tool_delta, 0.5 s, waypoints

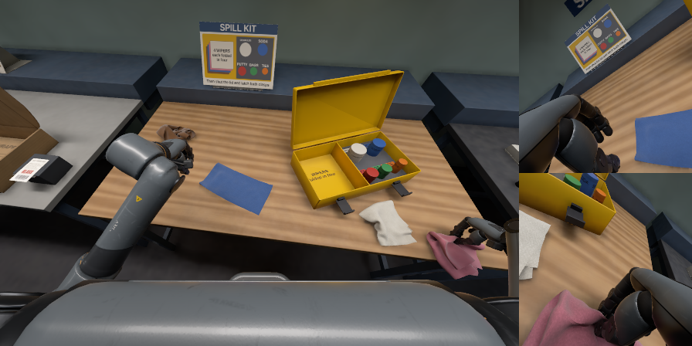R 690 626 162, -2 100 -9, 28 10 95, 1, tips 15 33 124, 24 51 125, 6 52 125, -14 43 56. L -235 444 342, -1 100 8, 6 8 -99, 28, tips 17 -25 123, 25 -69 125, 6 -69 125, -13 -40 66. Base. Head 0 55. Camera 660, 0 82 57, 100 0 0

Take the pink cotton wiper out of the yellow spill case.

R504518499500500500499t503520493i499490496m500492496r500499501 L500500500500500500499t500500500i500500500m500500500r500499500 B500500500
